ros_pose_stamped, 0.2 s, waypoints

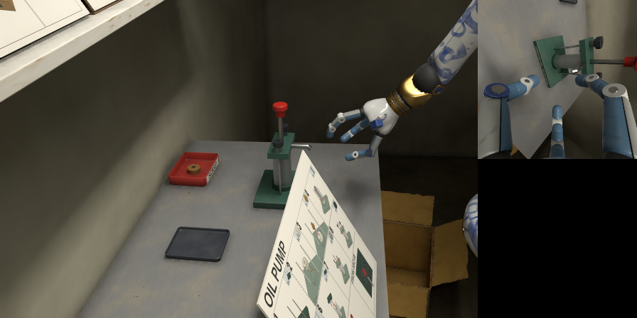R 522 -33 153, 74 15 -65, 60 -57 56, 65, tips 0 -41 146, 35 21 146, -35 20 147. Base. Camera 269 1084 721, 38 -80 -47, -91 -40 -8
pose: {position: {x: 0.5223, y: -0.0328, z: 0.1526}, orientation: {x: 0.792, y: 0.444, z: 0.398, w: 0.128}}
gripper: {position: 0.0653}
thumb: {thumb_x: 0.0000, thumb_y: -0.0405, thumb_z: 0.1462}
index: {index_x: 0.0350, index_y: 0.0206, index_z: 0.1465}
middle: {middle_x: -0.0354, middle_y: 0.0202, middle_z: 0.1467}
base: {forward: 0.0000, left: 0.0000, turn_left: 0.000}

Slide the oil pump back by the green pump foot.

pose: {position: {x: 0.5232, y: -0.0336, z: 0.1353}, orientation: {x: 0.807, y: 0.375, z: 0.443, w: 0.109}}
thumb: {thumb_x: 0.0000, thumb_y: -0.0407, thumb_z: 0.1462}
index: {index_x: 0.0352, index_y: 0.0207, index_z: 0.1465}
middle: {middle_x: -0.0351, middle_y: 0.0204, middle_z: 0.1468}
base: {forward: -0.0002, left: -0.0001, turn_left: 0.000}
